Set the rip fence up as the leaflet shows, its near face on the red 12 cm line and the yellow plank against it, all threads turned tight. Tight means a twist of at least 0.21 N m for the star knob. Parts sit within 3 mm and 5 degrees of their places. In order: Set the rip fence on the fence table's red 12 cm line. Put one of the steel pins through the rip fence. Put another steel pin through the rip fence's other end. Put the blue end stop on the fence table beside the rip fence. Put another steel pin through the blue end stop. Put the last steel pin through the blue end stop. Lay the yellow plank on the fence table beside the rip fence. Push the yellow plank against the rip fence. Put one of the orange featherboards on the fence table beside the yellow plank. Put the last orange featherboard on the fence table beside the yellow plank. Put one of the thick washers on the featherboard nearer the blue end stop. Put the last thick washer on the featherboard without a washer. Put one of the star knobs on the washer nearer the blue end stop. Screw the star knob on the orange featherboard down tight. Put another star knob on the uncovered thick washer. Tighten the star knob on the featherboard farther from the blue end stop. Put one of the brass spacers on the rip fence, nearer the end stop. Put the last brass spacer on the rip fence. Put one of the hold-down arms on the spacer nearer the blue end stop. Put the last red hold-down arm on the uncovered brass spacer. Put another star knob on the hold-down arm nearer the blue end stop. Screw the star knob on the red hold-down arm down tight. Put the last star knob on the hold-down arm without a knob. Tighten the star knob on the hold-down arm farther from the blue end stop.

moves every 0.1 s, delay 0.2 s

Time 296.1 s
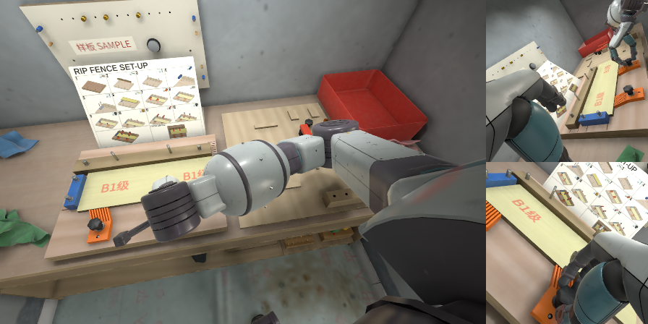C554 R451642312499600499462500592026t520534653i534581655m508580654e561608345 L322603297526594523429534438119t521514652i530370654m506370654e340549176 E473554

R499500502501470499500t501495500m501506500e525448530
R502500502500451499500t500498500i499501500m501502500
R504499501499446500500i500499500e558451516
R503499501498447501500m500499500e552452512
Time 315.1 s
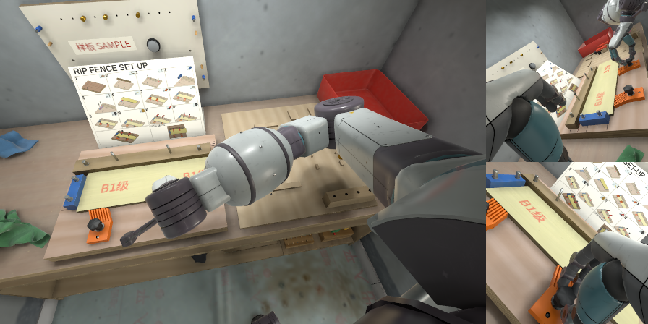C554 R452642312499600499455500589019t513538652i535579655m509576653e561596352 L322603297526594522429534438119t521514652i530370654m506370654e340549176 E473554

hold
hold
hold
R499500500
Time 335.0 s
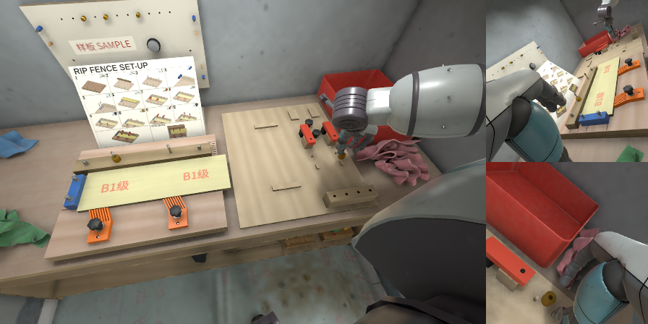C554 R592644370500600499594501534033t521532653i533584655m509585654e655540308 L322603297526594523429534438119t521514652i530370654m506370654e340549176 E473554

hold
hold
hold
R499500501
hold
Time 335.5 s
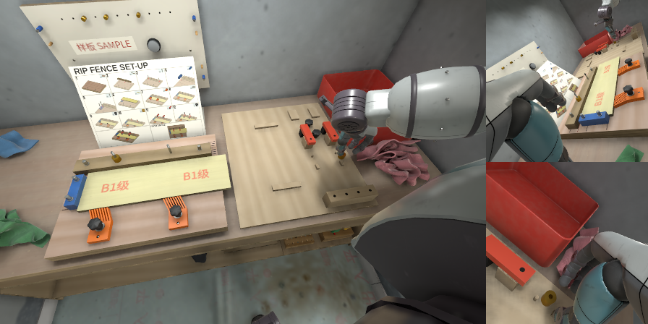C554 R592644370500600500594500535033t521532653i533584655m509585654e655541308 L322603297526594523429534438119t521514652i530370654m506370654e340549176 E473554

R500499501
hold
hold
hold
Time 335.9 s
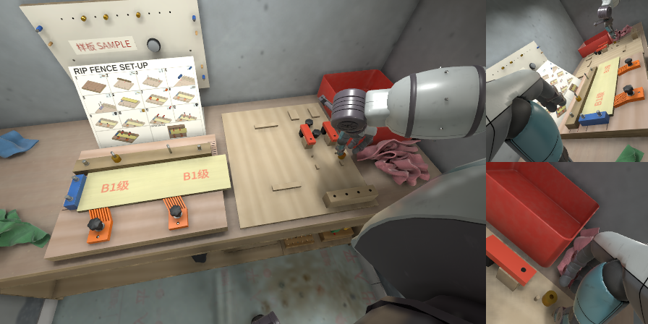C554 R592644370500600499594500535033t521532653i533584655m509585654e655541308 L322603297526594523429534438119t521514652i530370654m506370654e340549176 E473554

R501505503
R502509506
R503511508
R503511508
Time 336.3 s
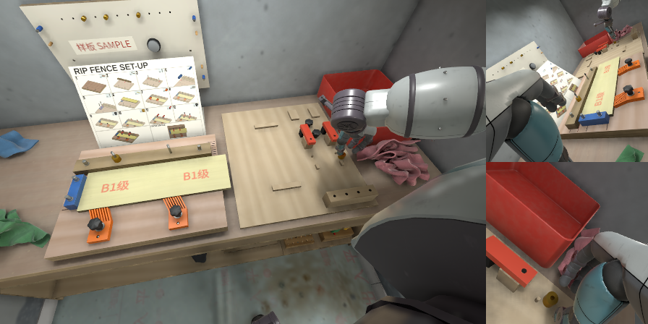C554 R592645371500600499594500535033t521532653i533584655m509585654e655541309 L322603297526594523429534438119t521514652i530370654m506370654e340549177 E473554

R502513505
R501515502
R500515500
R499514500
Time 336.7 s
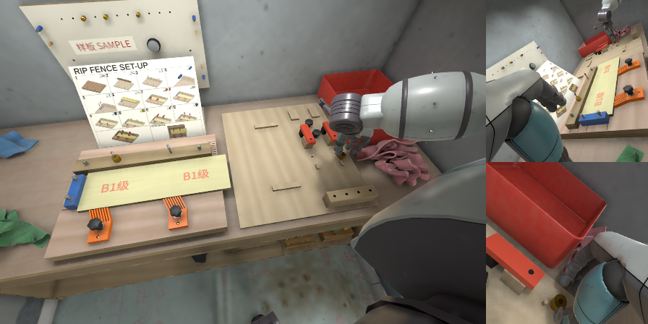C554 R593650374500600499594500535033t521532653i533584655m509585654e654544310 L322603297526594523429534438119t521514652i530370654m506370654e340549176 E473554

R500508500
R500503500
hold
Rt500501500i500498500m500498500
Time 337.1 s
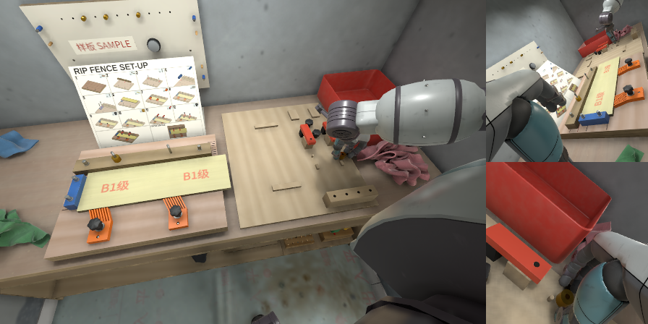C554 R593655374500600499594500535033t521532653i533584655m509585654e653547311 L322603297526594523429534438119t521514652i530370654m506370654e340549176 E473554

Rt500504500i500494500m500495500
Rt500508500i500491500m500492500
Rt500510500i500490500m500490500
Rt500509500i500494500m500495500
Rt500498500i500499500m500495500
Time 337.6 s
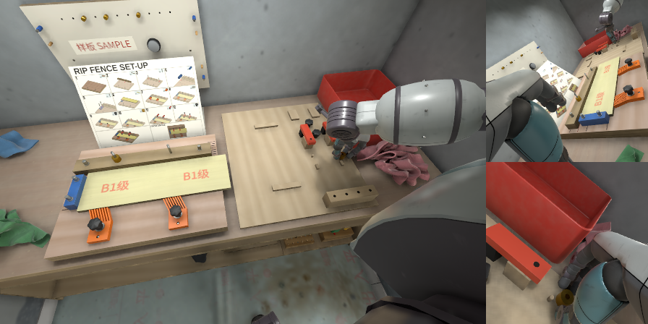C554 R593655374500600500594500535026t522534653i533580655m509581655e653547311 L322603297526594523429534438119t521514652i530370654m506370654e340549176 E473554

Rt501502499i499497499m500499499
Rt501506498i499495498m500497498
Rt501508498m500499499
Rt501508498m500498499
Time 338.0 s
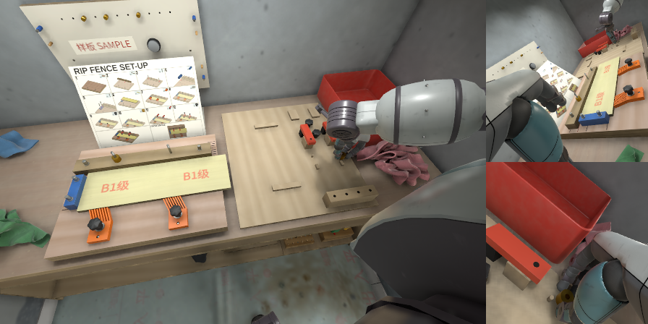C554 R593655374500600500594500535016t521538653i534574655m509574655e653547311 L322603297526594523429534438119t521514652i530370654m506370654e340549176 E473554

Ri500496499
Rm500497499
Ri499495499
R500498500t501508498
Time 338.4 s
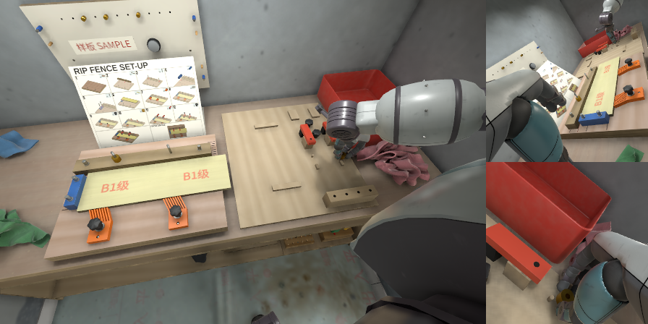C554 R593655374500600499594500535014t522540653i534574655m509574654e653547311 L322603297526594523429534438119t521514652i530370654m506370654e340549176 E473554

R500488500
R499478500
R494474499500498501500i499494498m500497499
R486476497500495501500t501509498
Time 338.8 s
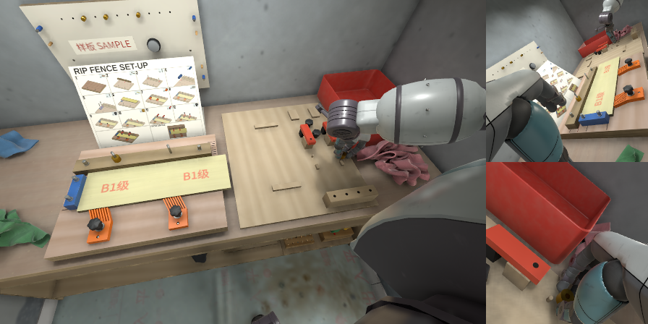C554 R593653374500600499594500535014t522540653i534574655m509574654e653546311 L322603297526594523429534438119t521514652i530370654m506370654e340549176 E473554

R469478494500488500500t501510498m500496499
R452479492500481500500i499494498
R441482492500477500500m500496498
R437484492500475500500t501510497e485521519
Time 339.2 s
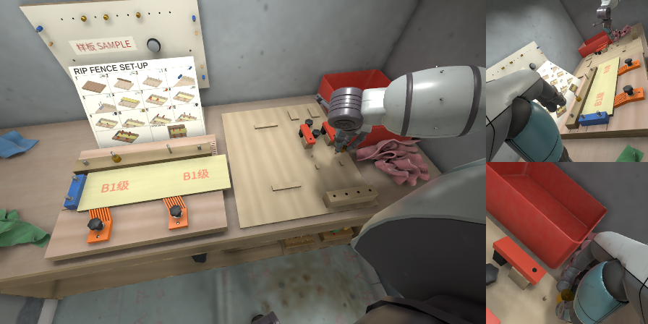C554 R586643373499600500590501543013t521540653i534574655m509574654e654543310 L322603297526594523429534438119t521514652i530370654m506370654e340549177 E473554

R436486492500475500500
R436486494500475500500
R436489494499474500500
R435489494499474501500
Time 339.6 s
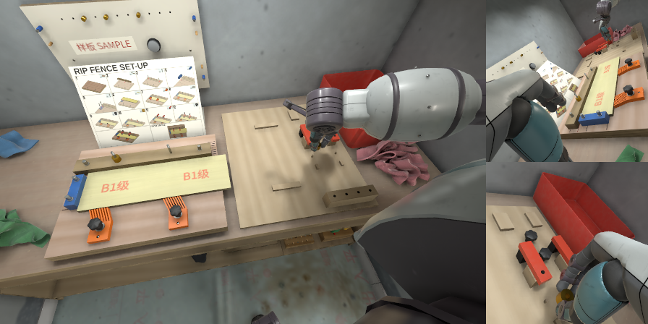C554 R560635369500600500569500572013t521540653i534573655m509574654e648552318 L322603297526594523429534438119t521514652i530370654m506370654e340549177 E473554

R435490495500474501500e471522525
R435491496500474501500e469520526
R435491497500474501500e467520525
R435492497500474501500e465519524
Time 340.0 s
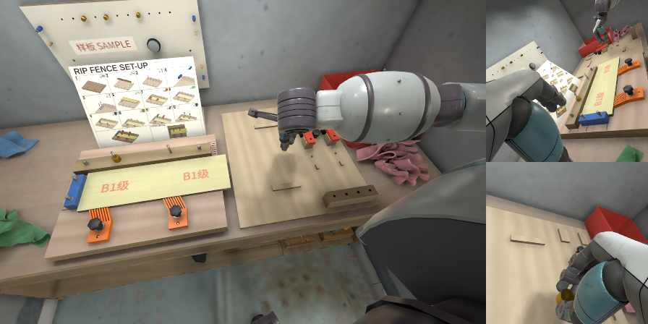C554 R532630366501600499537501593013t521540653i534573655m509574654e636564329 L322603297526594522429534438119t521514652i530370654m506370654e340549177 E473554

R435491498500474501500e463516524
R434493499500474501500e462514523
R434495500500474501500e461512522
R434494501500474502500e461509520
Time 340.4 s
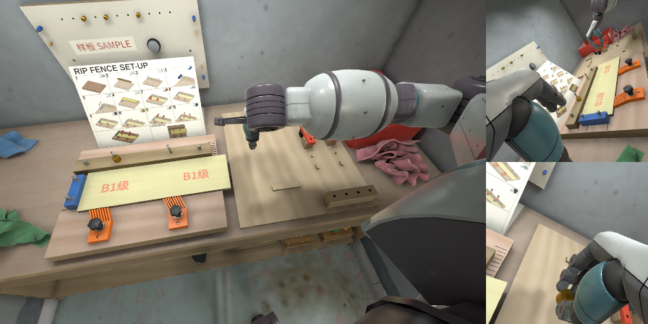C554 R504626365501600499498501600013t521540653i534573655m509574654e620572340 L322603297526594523429534438119t521514652i530370654m506370654e340549176 E473554

R434496500499473502500e460508519
R435496501499473501500e458506518
R435498503500474501500e457504517
R435499504500474502500e457502515
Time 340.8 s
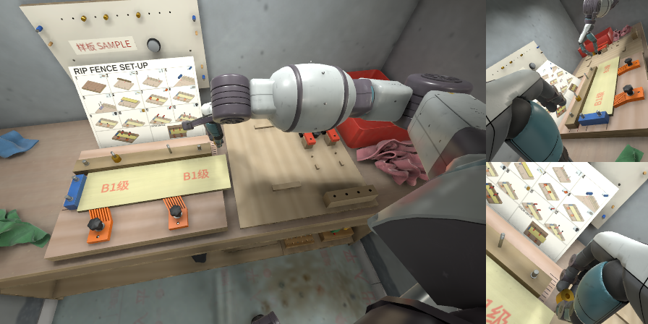C554 R475624365501600499460501591013t521540653i534573655m509574654e601577350 L322603297526594522429534438119t521514652i530370654m506370654e340549176 E473554

R440502505499476502500e459502512
R448504505499479502500e463502509
R463507504500485502500
R477509504500491501500
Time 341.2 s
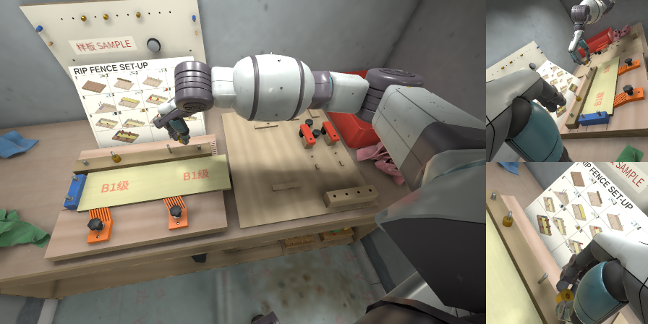C554 R448623366502600499428502570013t521540653i534573655m509574654e582578357 L322603297526594522429534438119t521514652i530370654m506370654e340549176 E473554

R490509502500496501500
R498507501
R501504500t502510498
R501501500500500501500
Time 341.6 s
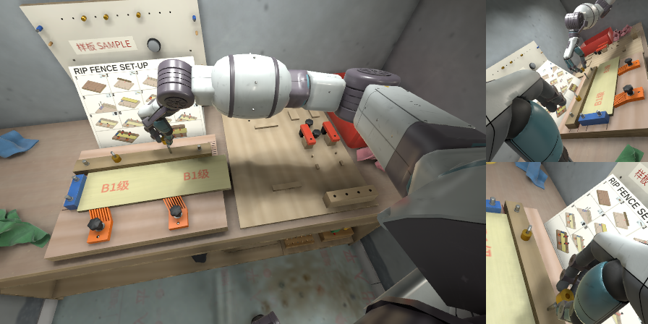C554 R436626367501600500418501557013t521540653i534573655m509574654e573579358 L322603297526594522429534438119t521514652i530370654m506370654e340549176 E473554

R500500500
hold
hold
R501502500
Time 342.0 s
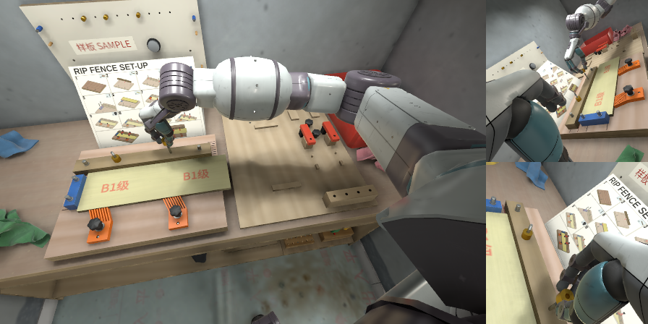C554 R436628367500600500418500557013t522540653i534574655m509574654e574580358 L322603297526594523429534438119t521514652i530370654m506370654e340549176 E473554

R501504500
R500506501499500501500
R500506501
R500506500
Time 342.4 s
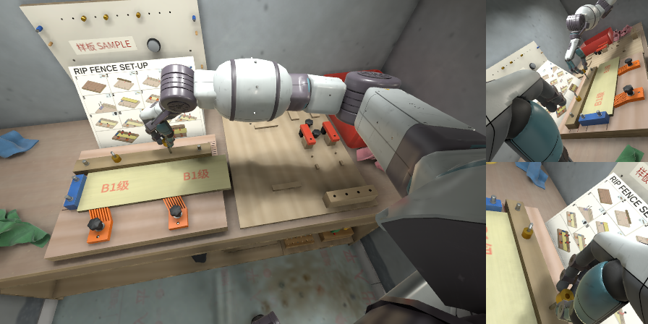C554 R436629367500600499418500557013t522540653i534574655m509574654e574580358 L322603297526594523429534438119t521514652i530370654m506370654e340549176 E473554

R500505500
R500505500
R500506500
R500506500
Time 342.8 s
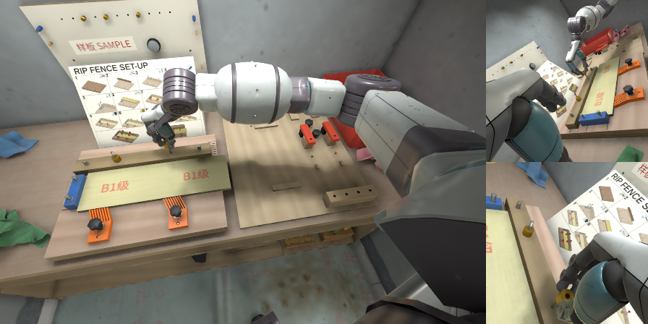C554 R436631367499600499418500557013t522540653i534574655m509574654e574582357 L322603297526594523429534438119t521514652i530370654m506370654e340549176 E473554

R500506500
R500505500
R500505500
R500505500
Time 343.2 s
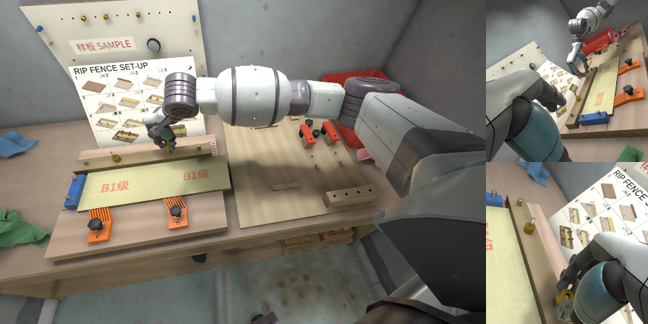C554 R436634367499600499418500557013t522540653i534574655m509574654e574583357 L322603297526594523429534438119t521514652i530370654m506370654e340549176 E473554

R500506500
R500505500
R500505500
R500505499
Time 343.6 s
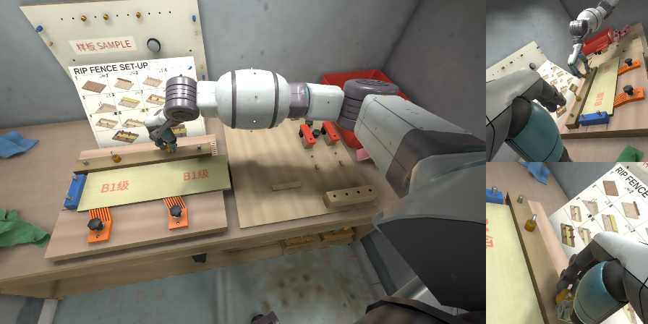C554 R436636367499600499418500557013t522540653i534574655m509574654e574584356 L322603297526594523429534438119t521514652i530370654m506370654e340549176 E473554

R500506499e500499500
R500506500t503510497i498493498m500497499
R500505500
R500506500
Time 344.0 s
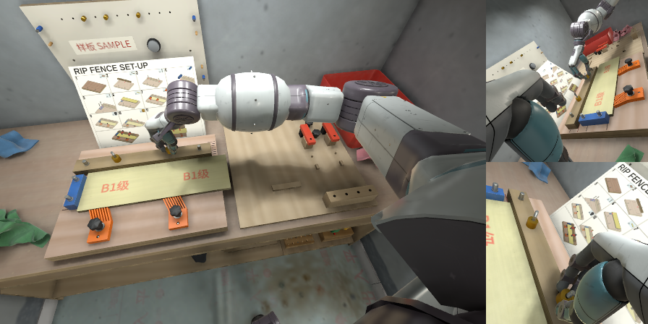C554 R436639367499600499418500557013t522540653i534574655m509574654e574585356 L322603297526594523429534438119t521514652i530370654m506370654e340549176 E473554

R500505500
hold
hold
hold
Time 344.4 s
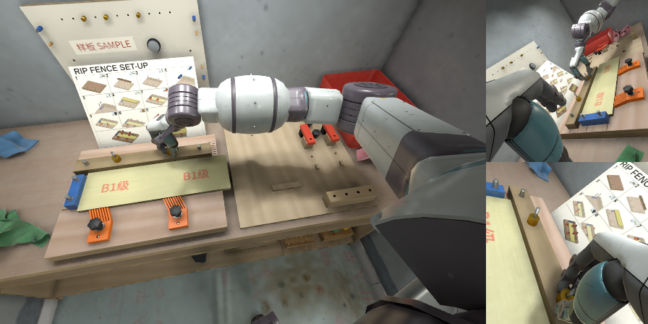C554 R436641367499600499418500557013t523540653i534574655m509574654e574586355 L322603297526594523429534438119t521514652i530370654m506370654e340549177 E473554

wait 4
Rt501510497
Rt500506498i499496498m500498499
Rt500501500i500499500m500499500
Rt501500500i500501500m500501500
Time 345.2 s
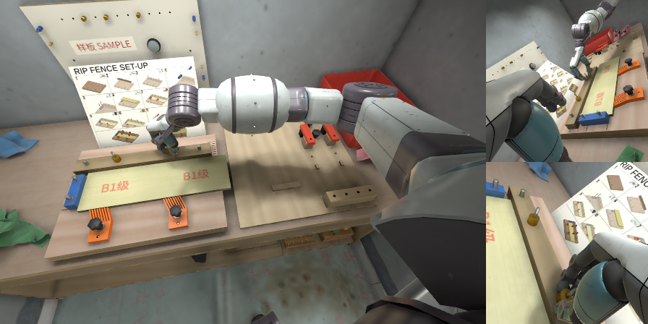C554 R436641367499600499418500557013t522540653i534574655m509574654e574586355 L322603297526594523429534438119t521514652i530370654m506370654e340549177 E473554

Rt501500500
Rt500499500i500501500m500502500
Rt500499500i500501500
Rt500496500i500504500m500505500
Rt500493500i499510500m500509500
Rt500495500i500507500m500507500
Rt499498500m500503500
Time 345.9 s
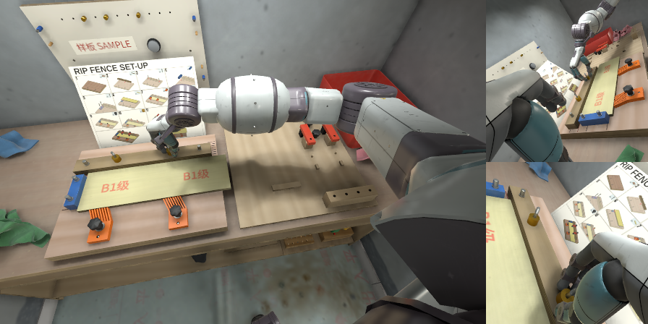C554 R436641367499600499418500557020t522537653i534577655m509577654e574586355 L322603297526594523429534438119t521514652i530370654m506370654e340549177 E473554

hold
Ri500499499
R500495500
R500484500
R500474500t500498500i500503500m500502500
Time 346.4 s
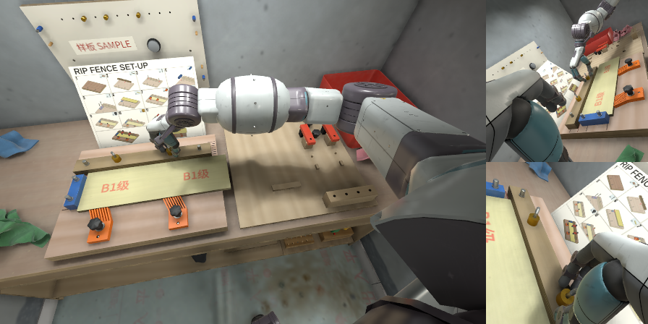C554 R436641367499600499418500557031t521533653i534583655m509583654e574586355 L322603297526594523429534438119t521514652i530370654m506370654e340549177 E473554

R500472500t500495500i500506500m500505500
R505475503500503500500t500495500m500505500
R518480510500510499500
R533485515500518499500e522491498
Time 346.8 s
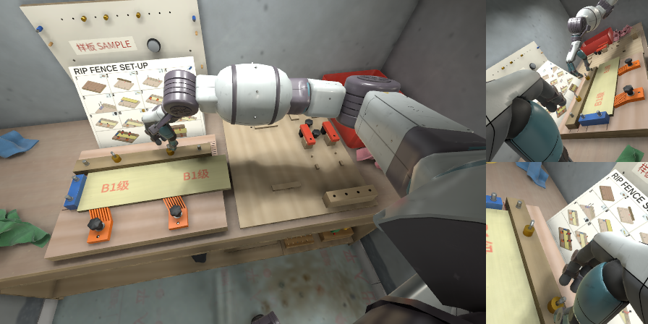C554 R436630368499600499418500557037t521529653i534587654m509587654e574582357 L322603297526594523429534438119t521514652i530370654m506370654e340549177 E473554

R547490520500526500500e530493495
R555494521500531500500e534496492
R558498520500532499500e532498490
R558498519501532499500e530496490
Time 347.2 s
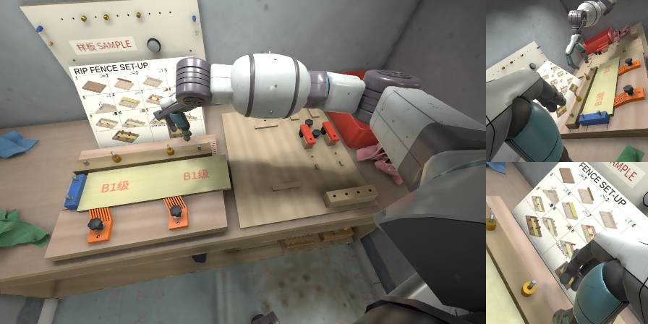C554 R452625375499600499439500579041t521527653i534589654m509589654e583579356 L322603297526594523430534438119t521514652i530370654m506370654e340549176 E473554

R558501516500533499500e528497490
R558503514500533499500e525498490
R559502513500532498500e523497490
R559503511500532498500e522498490
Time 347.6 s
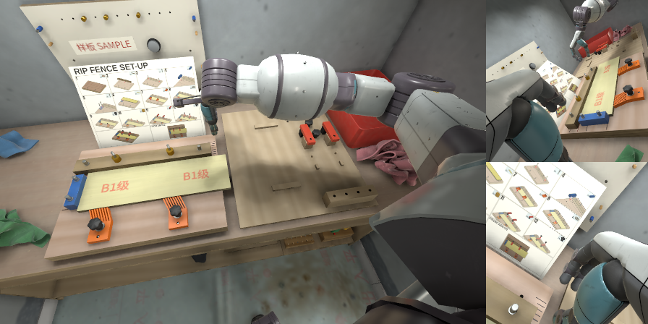C554 R474624381498600499477500597041t521527653i534589654m509589654e597578351 L322603297526594523430534438119t521514652i530370654m506370654e340549177 E473554

R559504509500533498500e521498489
R560505507500533498500e521498488
R560505506500533499500e522497488
R560509503499532498500e522498487
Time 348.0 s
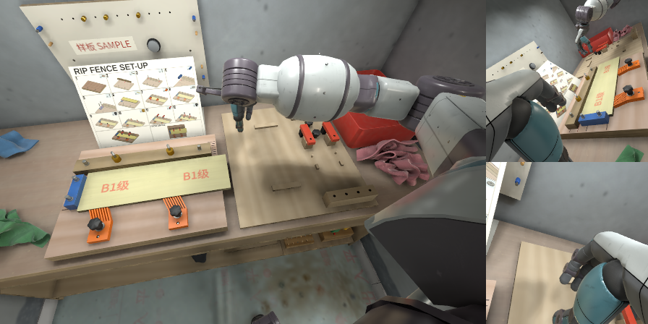C554 R499625386499600500525500597041t521527653i534589654m509589654e608576346 L322603297526594523430534438119t521514652i530370654m506370654e340549177 E473554

R560507502499532498500e522496487
R561507501500533499500e523490487
R562512498499533499500e525480489
R560511497499532499500e524473490
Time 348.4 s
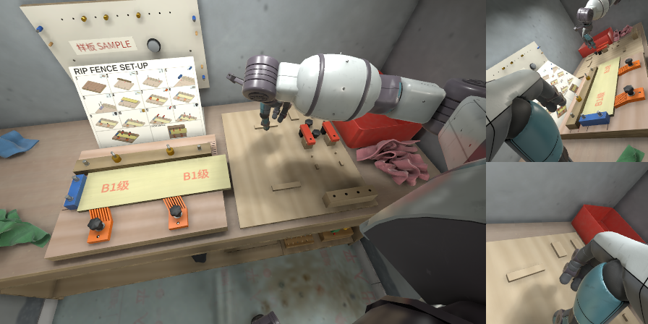C554 R525627388499600500567500574041t521527653i534589654m509589654e619575340 L322603297526594523430534438119t521514652i530370654m506370654e340549176 E473554

R556512495499530499500e522477488
R549514493499525499500e518486487
R535516494499518499500
R521514496499511499500
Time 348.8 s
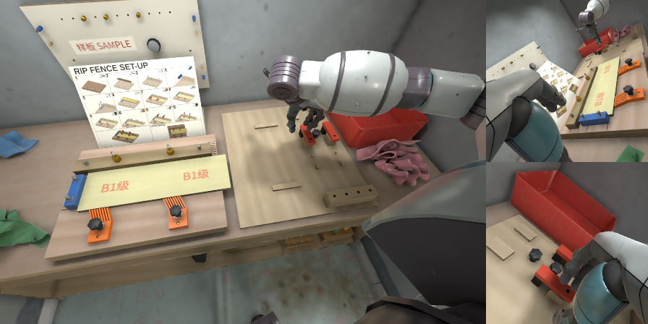C554 R550632387499600500594501535041t521527653i534589654m509589654e630565335 L322603297526594523429534438119t521514652i530370654m506370654e340549176 E473554

R508508498
hold
hold
hold
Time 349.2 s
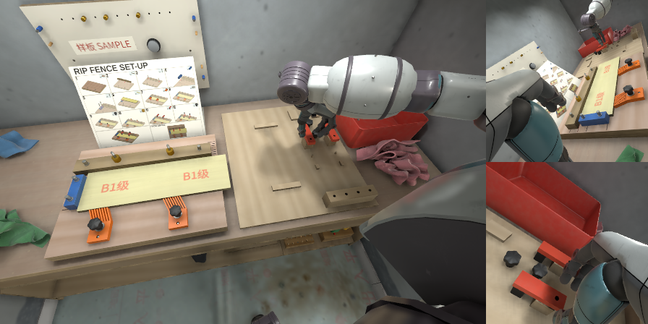C554 R561637385500600500598500518041t521527653i534589654m509589654e634564331 L322603297526594523429534438119t521514652i530370654m506370654e340549176 E473554

R504510506
R507521511
R505525509
R502522505
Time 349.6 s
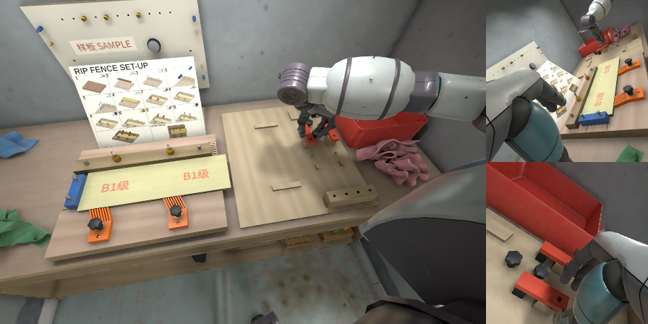C554 R561639386500600500598500518041t521527653i534589654m509589654e634564331 L322603297526594523429534438119t521514652i530370654m506370654e340549177 E473554

R501514501
hold
hold
Rt500504500i500499500m500498500
